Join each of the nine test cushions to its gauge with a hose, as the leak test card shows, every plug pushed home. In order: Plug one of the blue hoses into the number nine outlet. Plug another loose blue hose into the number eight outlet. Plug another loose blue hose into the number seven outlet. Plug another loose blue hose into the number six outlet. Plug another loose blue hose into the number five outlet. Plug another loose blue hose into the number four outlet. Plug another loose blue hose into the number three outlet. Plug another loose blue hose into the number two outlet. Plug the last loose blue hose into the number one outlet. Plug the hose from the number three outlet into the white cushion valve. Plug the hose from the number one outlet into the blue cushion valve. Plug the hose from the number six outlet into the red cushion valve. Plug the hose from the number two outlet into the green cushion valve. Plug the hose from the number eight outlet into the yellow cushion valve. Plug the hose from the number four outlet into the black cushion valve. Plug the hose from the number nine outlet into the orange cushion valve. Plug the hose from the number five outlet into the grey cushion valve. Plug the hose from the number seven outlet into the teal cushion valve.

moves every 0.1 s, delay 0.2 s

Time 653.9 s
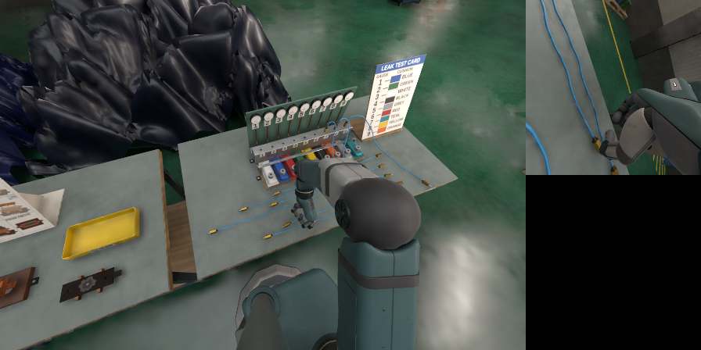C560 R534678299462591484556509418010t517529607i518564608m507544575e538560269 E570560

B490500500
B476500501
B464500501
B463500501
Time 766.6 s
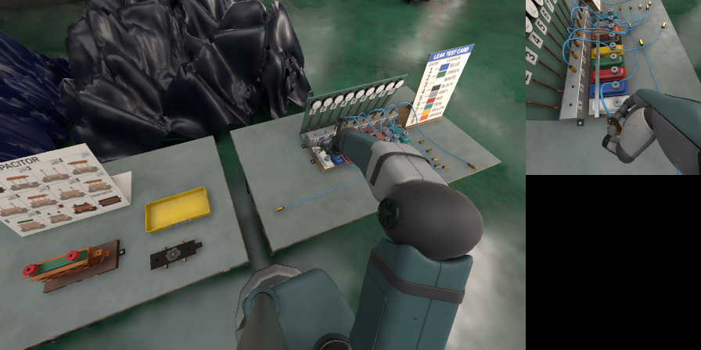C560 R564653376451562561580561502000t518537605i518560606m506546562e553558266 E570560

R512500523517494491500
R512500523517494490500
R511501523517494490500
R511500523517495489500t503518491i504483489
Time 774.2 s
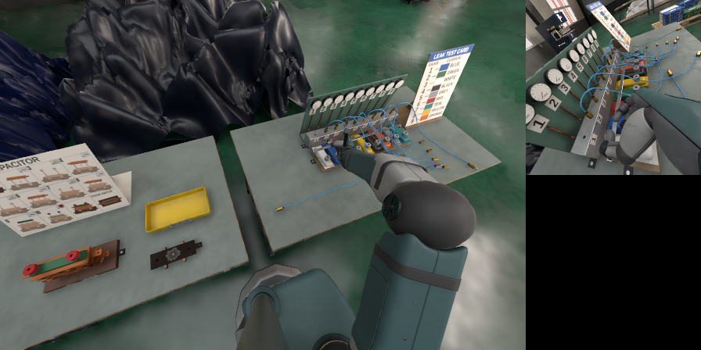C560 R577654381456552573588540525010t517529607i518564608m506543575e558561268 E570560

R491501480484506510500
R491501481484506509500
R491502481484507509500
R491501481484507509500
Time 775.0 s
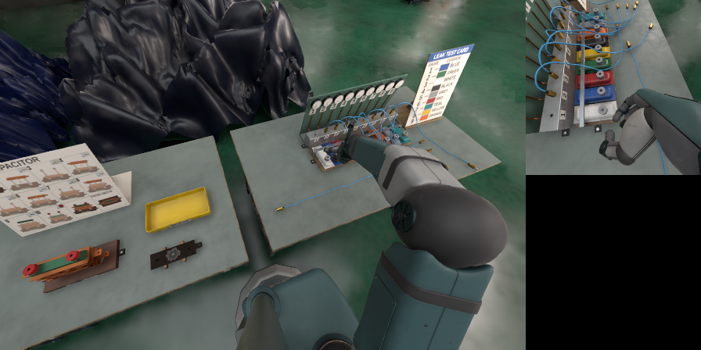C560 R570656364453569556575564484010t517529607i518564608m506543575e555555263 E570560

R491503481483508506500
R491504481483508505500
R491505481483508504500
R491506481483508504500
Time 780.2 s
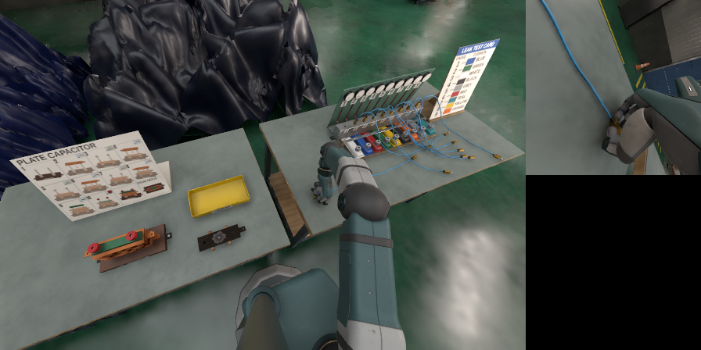C560 R560692330460591493537509407002t518536604i519562602m506543572e555594285 E570560

Rt502515492m500500497
Ri500485495m500500497
R506510502t502515491m500500497
R506506502m500500497
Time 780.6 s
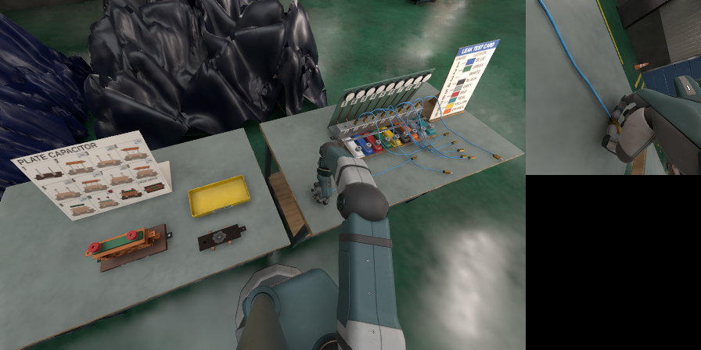C560 R560691330461592492536507407000t519538604i522562604m506543569e555594285 E570560

R506502502
R506497501t502515490i500483493m500500497
R506484500
R504471500t502515491i501484493m500501498
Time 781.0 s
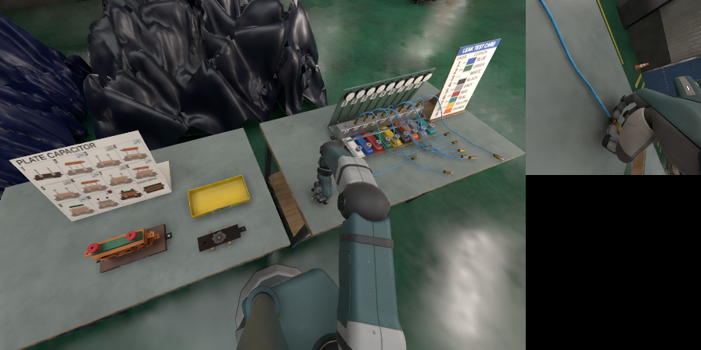C560 R560690330460591492537508407000t518538605i521561605m506543566e555592284 E570560

R502463500t501511495i503488494m500501498
R500463499t500506497i502491496m500501498
R500464500t499505497i501492496m500501498
R500466500m500501499
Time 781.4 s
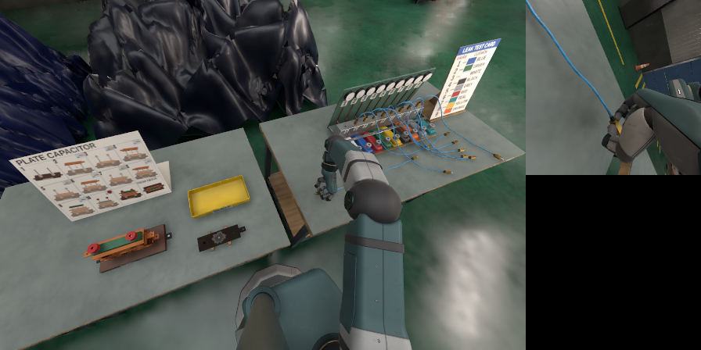C560 R561675330459591493537510408001t518537605i519561607m506545562e555583281 E570560

R500479500
R500492500t501508496
hold
hold
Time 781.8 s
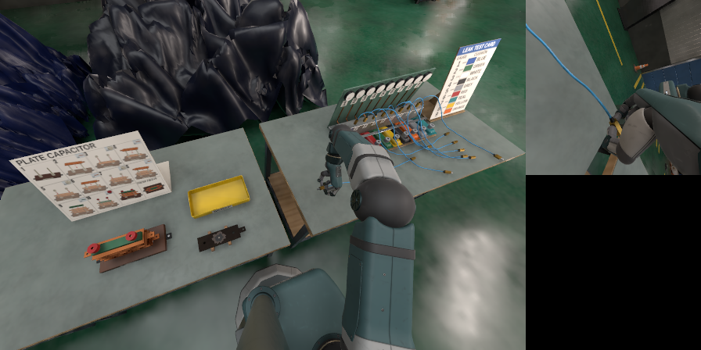C560 R561668330459591493537510408002t518536605i518560606m506545562e555578279 E570560

hold
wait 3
R499500499t500508497i502492496m500500501
hold
hold
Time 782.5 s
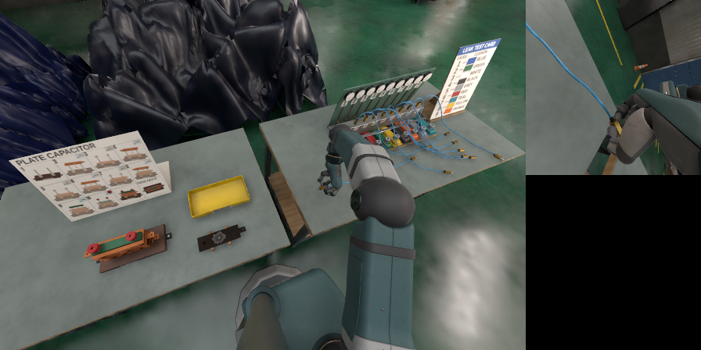C560 R561668330459591493537510408002t518536605i518560606m506545562e555578279 E570560

R500500500
hold
hold
B501500500
B510500500
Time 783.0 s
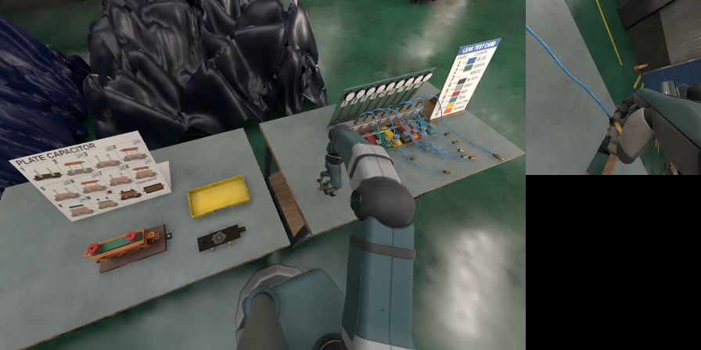C560 R561668330459591493537510408002t517536606i519560606m506545563e555578279 E570560

B526500500
B542500500
B551500499
B553500499
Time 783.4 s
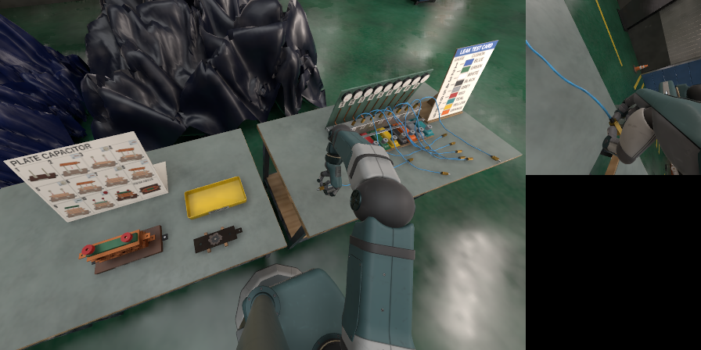C560 R561668330459591493537510408002t517536606i519560606m506545563e552578278 E570560

B547500499
R500500500 B536500500
B519500500
hold
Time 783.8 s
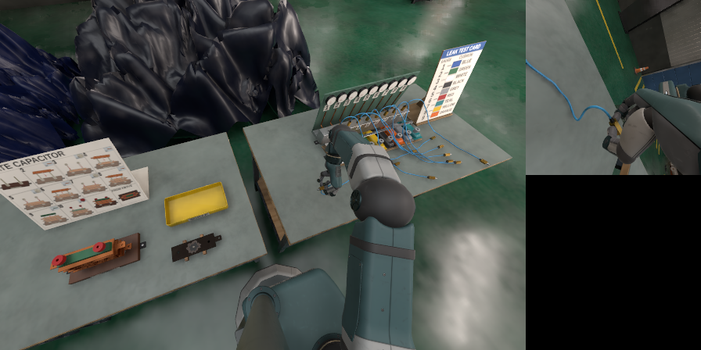C560 R560668330459591493537510408002t517536606i519560606m506545563e554578278 E570560

hold
hold
hold
hold
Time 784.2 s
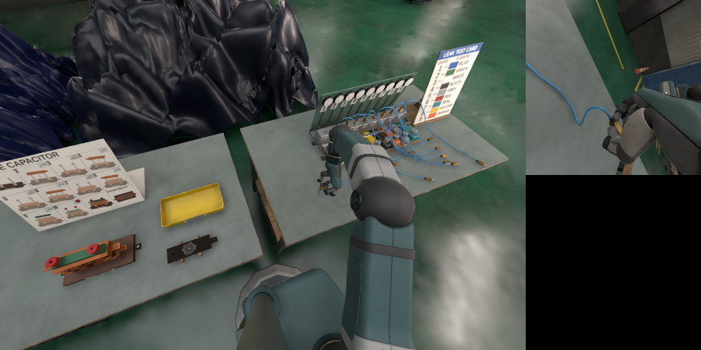C560 R561668330459591493537510408002t517536606i519560606m506545563e555578279 E570560

hold
R502494505507497501500
R504489512514494502500
R504485515518493502500t500508496i501490495
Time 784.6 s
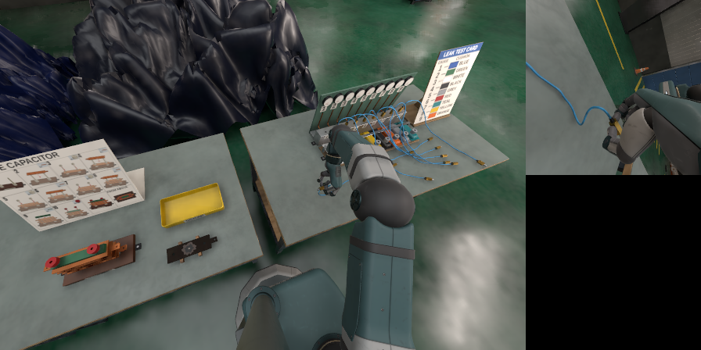C560 R561667331458591498539516409002t517536606i519560606m506545563e555577278 E570560

R504486515518492501500t500511495i501488494
R505487516518492501500t501513493i502487492
R505488516518492500500t501515492i503485490
R504488517518492500500t502517491i504483489
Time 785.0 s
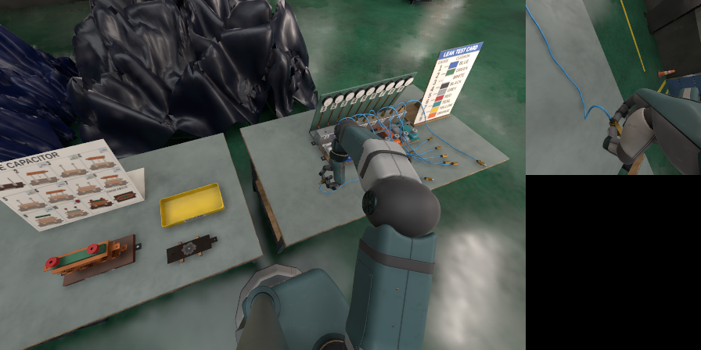C560 R563662338456589514547536420001t516536606i518560607m506545563e555566272 E570560

R504489518517492499500t502518490i503482488
R505490518517491499500
R505491519518491498500
R505492520518491497500i503481487
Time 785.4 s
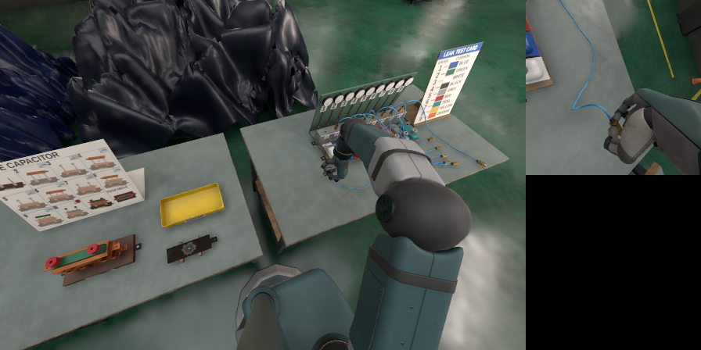C560 R565657346454584529557553437001t515537605i519560607m506545563e555559267 E570560

R505493521517491497500
R506494522517491496500
R506495522517492496500
R506496523517492495500
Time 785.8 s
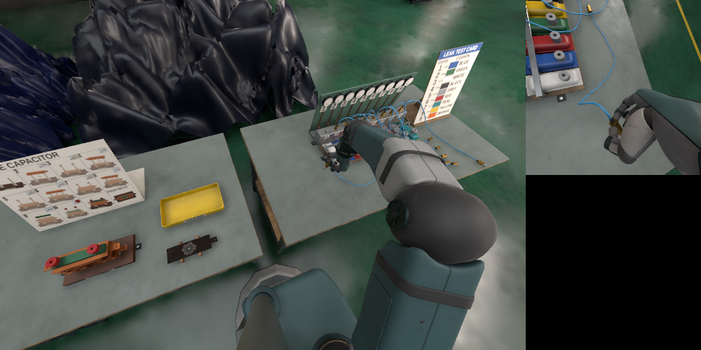C560 R567654355453577543566563460000t515537605i519560607m506545563e554556264 E570560

R506497524516491494500
R507499526516491494500
R507499526517492493500
R507499526517492493500
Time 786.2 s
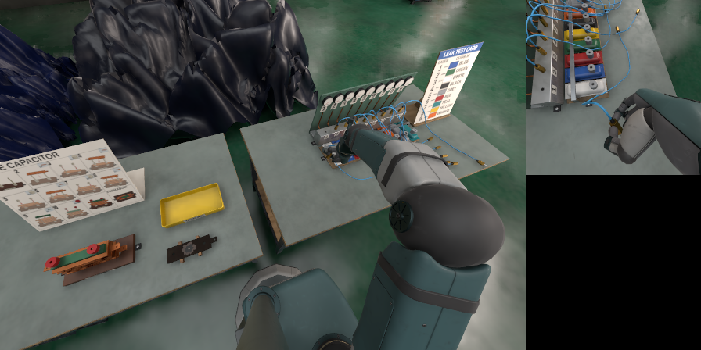C560 R569653366452570553575564484000t515537605i519560607m506545563e555556264 E570560

R507499526516492492500
R507500526516493492500
R507500526516493491500
R507500526516493491500
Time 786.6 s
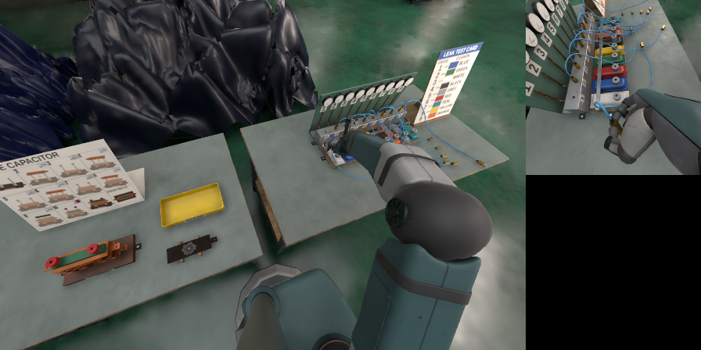C560 R571652377453562563582556507000t515537605i519560607m506545563e556558266 E570560

R508499527516494490500t504517491
R508500526516494490500
R507500526516494490500
R507500527516495489500
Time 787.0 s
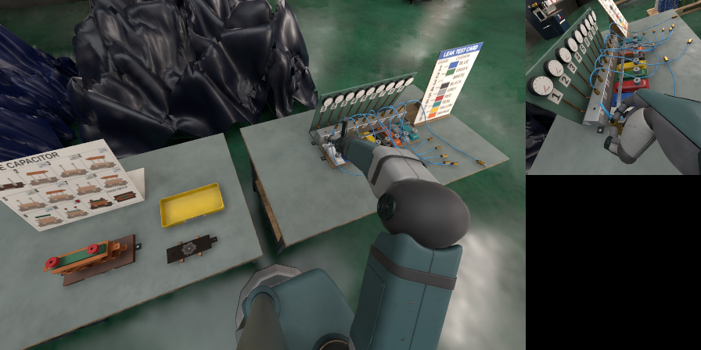C560 R574651389454553571588540526000t515537605i519560607m506545563e557564270 E570560

R507501527515495489500
R507502527515496489500
R507504529515496488500
R508512532514497489500t505519488i503482489
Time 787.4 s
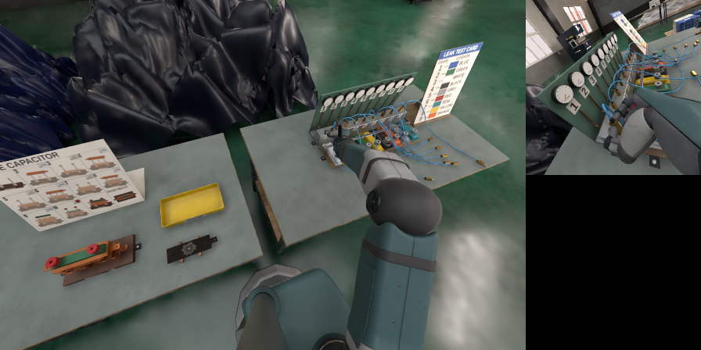C560 R577651400456545578590519540001t516537605i519560607m506545563e558574276 E570560

R508520534512498491500
R507528530507499495500
R506529524503500498500
R504519513
